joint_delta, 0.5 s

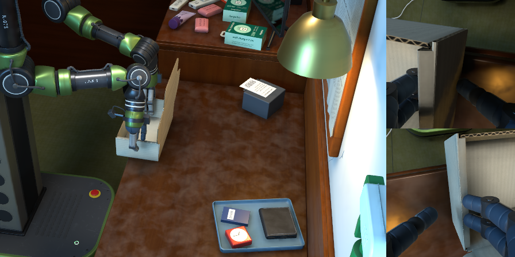R joints -18 -8 99 -26 -100 -71, 394 -138 786, 2 22 -98, 5 97 22, 27, tips 0 -23 145, 12 21 147, -12 21 146. L joints -20 -9 91 -22 -86 -68, 387 114 733, 6 -31 -95, 4 95 -31, 15, tips 0 15 145, 12 -17 146, -12 -19 146. Torso joints 686. Base. Camera 697 -1549 1955, -7 79 -61, 99 12 4

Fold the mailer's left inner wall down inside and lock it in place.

R494501487494504509502t500500500i500504501m500499501 L523496504521515477485t500480489i500518493m500517494 B500500500
